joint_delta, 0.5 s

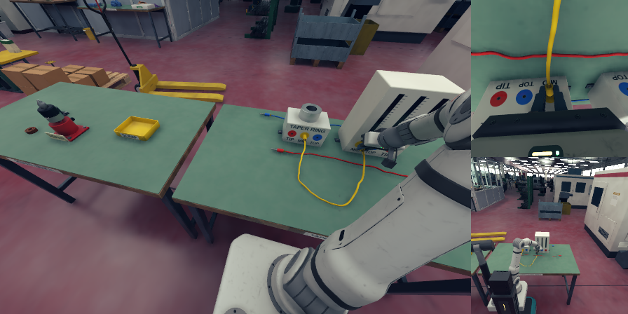R joints 30 15 113 36 28 -60, 570 -225 844, 54 1 -84, -2 100 0, 14. Torso joints 280. Base. Camera -5 170 1308, 63 17 -76, 26 -97 0

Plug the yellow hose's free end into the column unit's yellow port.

R489520477513486500486 B500500500
